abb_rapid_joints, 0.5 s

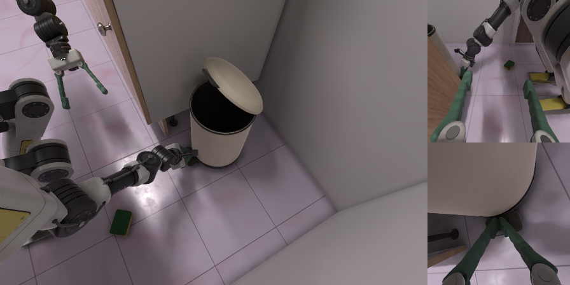R joints 53 -2 -22 50 0 -23 -145, 629 -108 44, 51 21 -84, -13 -94 -31, 0. L joints 69 63 -83 118 -16 8 -169, 355 136 339, 0 -87 -50, -99 8 -14, 124. Torso joints 9. Camera 457 -510 1057, 27 36 -90, 87 -49 7
T_ROB_R: MoveAbsJ [53.1,-1.9,-22.4,50.5,-0.3,-23.1,-144.9], vmax, fine, tool0;
T_ROB_R: g_MoveTo 0.0;
T_ROB_L: MoveAbsJ [69.1,63.5,-83.2,118.2,-16.3,8.0,-168.5], vmax, fine, tool0;
T_ROB_L: g_MoveTo 124.0;
Set_torso [9.2];

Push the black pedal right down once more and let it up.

T_ROB_R: MoveAbsJ [55.6,-2.9,-22.5,43.1,-0.3,-18.7,-144.6], vmax, fine, tool0;
T_ROB_R: g_MoveTo 0.2;
T_ROB_L: MoveAbsJ [69.2,63.4,-83.2,118.1,-16.4,8.1,-168.5], vmax, fine, tool0;
